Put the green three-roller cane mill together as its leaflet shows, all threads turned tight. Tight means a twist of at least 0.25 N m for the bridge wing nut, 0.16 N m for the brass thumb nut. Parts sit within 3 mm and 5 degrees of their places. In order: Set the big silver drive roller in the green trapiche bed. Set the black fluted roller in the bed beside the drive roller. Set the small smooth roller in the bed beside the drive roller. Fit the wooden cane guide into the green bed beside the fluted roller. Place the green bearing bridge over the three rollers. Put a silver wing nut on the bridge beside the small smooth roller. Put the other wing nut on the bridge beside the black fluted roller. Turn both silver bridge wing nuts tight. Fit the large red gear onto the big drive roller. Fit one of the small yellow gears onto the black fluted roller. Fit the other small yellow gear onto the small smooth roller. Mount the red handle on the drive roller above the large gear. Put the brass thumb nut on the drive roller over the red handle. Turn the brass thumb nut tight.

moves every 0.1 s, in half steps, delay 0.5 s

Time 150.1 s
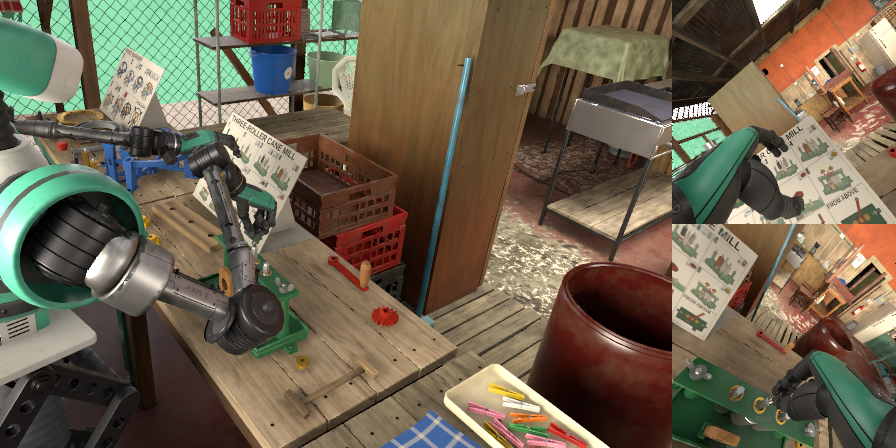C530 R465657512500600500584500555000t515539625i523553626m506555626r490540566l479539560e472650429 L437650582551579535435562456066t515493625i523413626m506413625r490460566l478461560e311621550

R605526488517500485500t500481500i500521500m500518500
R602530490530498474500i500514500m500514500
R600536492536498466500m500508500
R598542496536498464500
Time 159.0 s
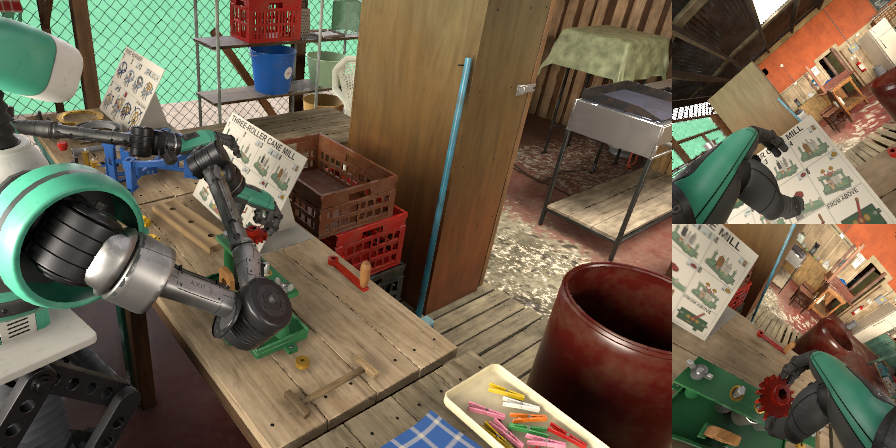C530 R464659513500600500583500556053t516511624i523579625m506579625r490543556l478542551e475647429 L438650582551579535435562456066t515493625i523413626m506413625r490460566l478461560e311620550

R500506500500494500500
R500504502500494500500
R498502500500506500500
R498502498500518500500
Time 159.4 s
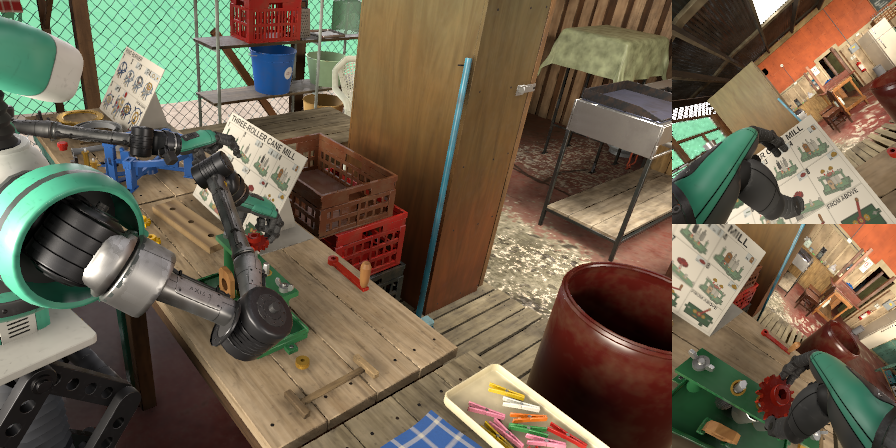C530 R465662512499600501579500561053t516511624i523579625m506579625r490543556l478542551e476648424 L438650582551579535435562456066t515493625i523413626m506413625r490460566l478461560e311620550

R498502498500510500500
R500504500500496500500t500518498i500491499m499492499
hold
hold
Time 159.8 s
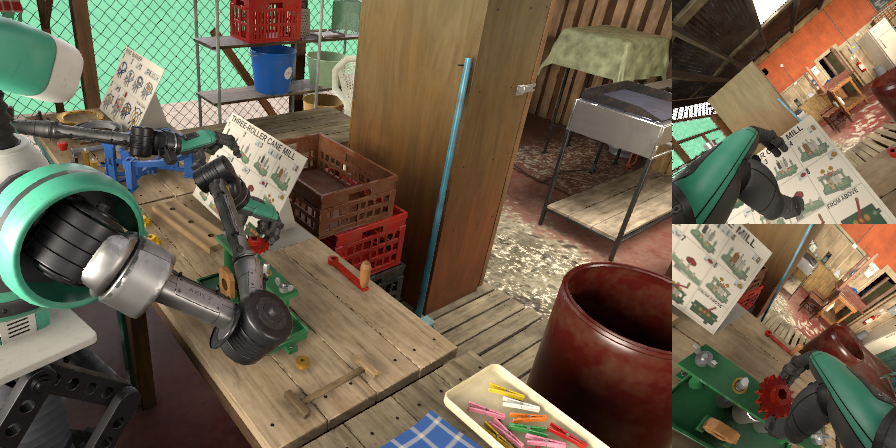C530 R465664512499600500579500562053t516511624i523579625m506579625r490543556l478542551e476648423 L438650582551579535435562456066t515493625i523413626m506413625r490460566l478461560e311620550

hold
hold
hold
R500510498
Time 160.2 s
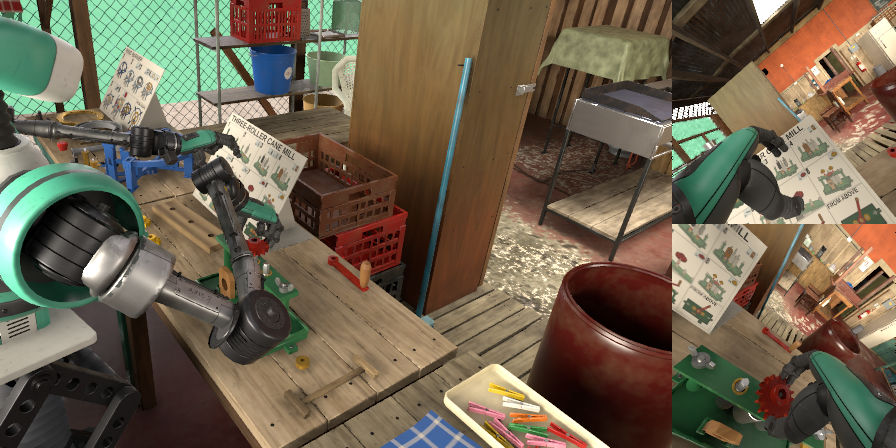C530 R465665512499600500580500560053t516511624i523579625m506579625r490543556l478542551e475649423 L438650582551579535435562456066t515493625i523413626m506413625r490460566l478461560e311620550

R500522498
R500528500e501504486
R500528498e501502488
R500524498
R500518498
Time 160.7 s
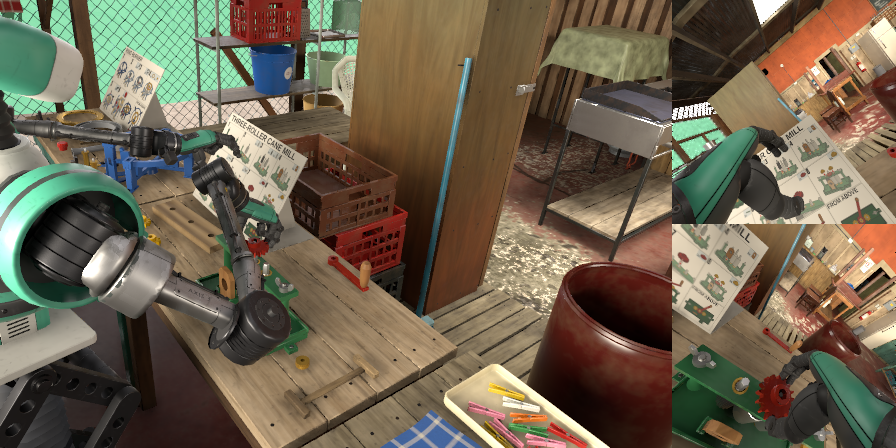C530 R465665512499600501580500560053t516511624i523579625m506579626r490543556l478542551e475649423 L438650582551579535435562456066t515493625i523413626m506413625r490460566l478461560e311620550

R500510500
hold
Rt499518498m500491498
hold
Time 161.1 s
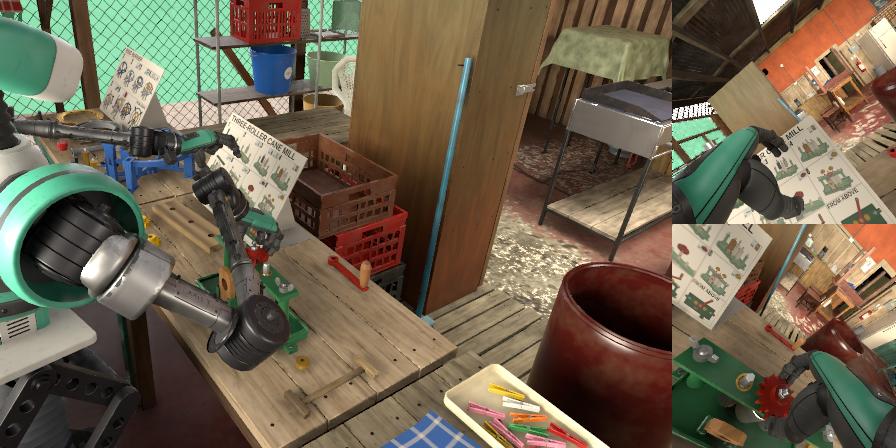C530 R465672512499600500580500560053t516511624i523579625m506579626r490543556l478542551e475650420 L438650582551579535435562456066t515493625i523413626m506413625r490460566l478461560e311620550

hold
R500500498t500509499i500496499m500495499
Rt501500500i500501500m499500500
Rt501499500m499501500
Rt500499500i500502500m499502500
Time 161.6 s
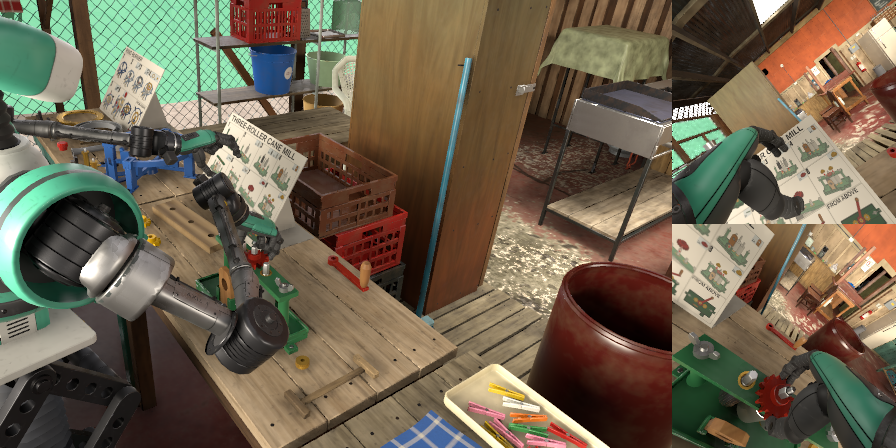C530 R465673512499600501580500560053t516511624i523579625m506579626r490543556l478542551e475650420 L438650582551579535435562456066t515493625i523413626m506413625r490460566l478461560e311620550

Rt500498500i500502500m500502500
Rt500497500i500503500m500503500
Rt500492500i500510500m500509500r500499504l501498502
Ri500510500l501498503
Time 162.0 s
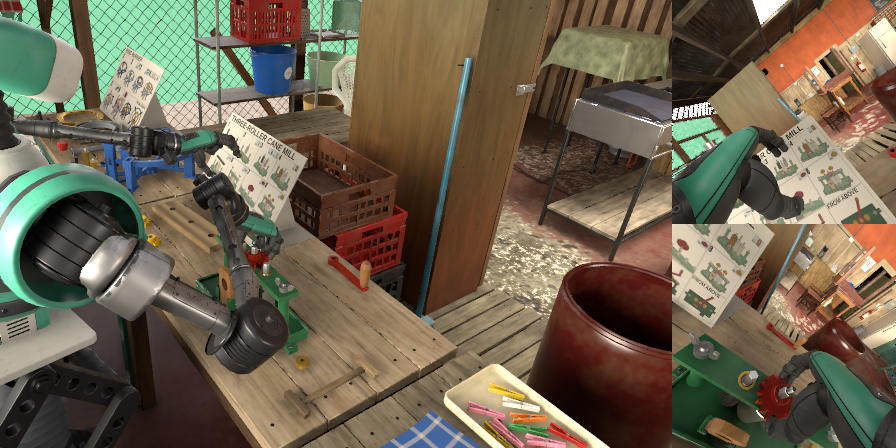C530 R465673512499600500580500560058t516509624i523581625m506582626r490543556l478542551e475650420 L438650582551579535435562456066t515493625i523413626m506413625r490460566l478461560e311620550

Rt499496500i500506500r500498507l501498506
Rt499500500
R500488500r500501503 L490504503502502502500
R500468500r500500502l500500502 L470514506508506504500
R502438502t500505500i500495500m500495500r500499503l500500503 L447526513514510507500
R504412502t500511500i500489500m500489500 L423534521521514513500
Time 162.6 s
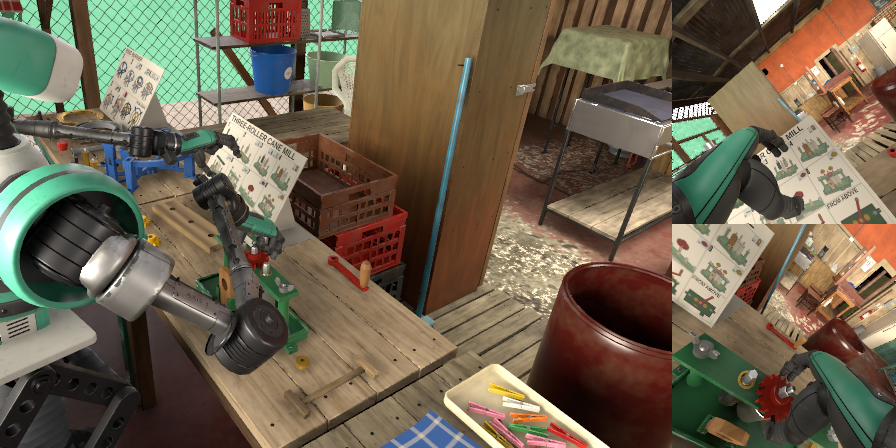C530 R465673512499600500580500560073t516502624i523591625m506590626r490542559l479540553e475650420 L438650582551579535435562456066t515493625i523413626m506413625r490460566l478461560e311620550

R518400501504496500500t500512500i500489500m500488500 L409538525517518521500
R544400501510492497500t500503500i500499500m500499500 L403542526510520531500
R560422498516486495500t500509499i500496500m500497499r500500498l500500498 L415538525500518534500
R562454496521480491500t500502500i500498500m500498500r500501500l500499500e526478440 L435530522492512529500
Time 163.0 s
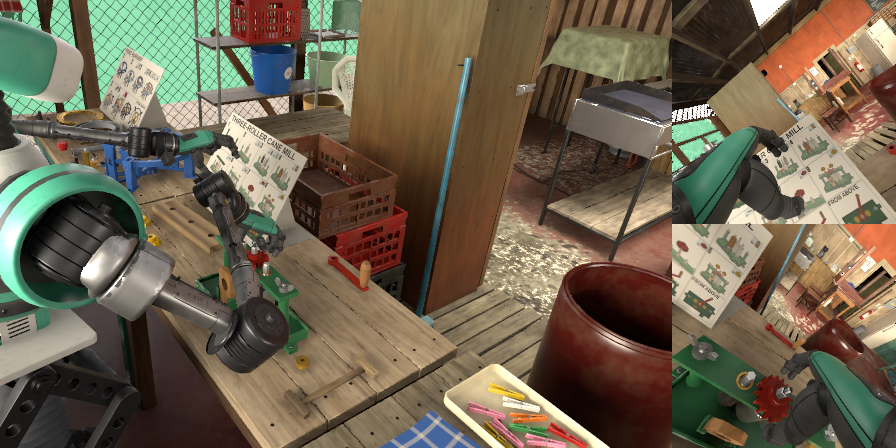C530 R465669511499600500580501560073t515503624i523590625m506591626r490541564l479539558e475649422 L434652583551578536433562460066t515493625i523413626m506413625r490460566l478461560e306620548

R558476493525478486500t500503500m500496500 L451524517489510525500e492464498
R556482493527478484500t501509499i500493499m500493499r500501498l501500498 L455524515489510525500
R556486493525476484500t500499500i500499500m501500500r500500501l501500500 L453524517485510525500
R560494492523474483500i500501500m500501500r500499501 L451530517481510525500
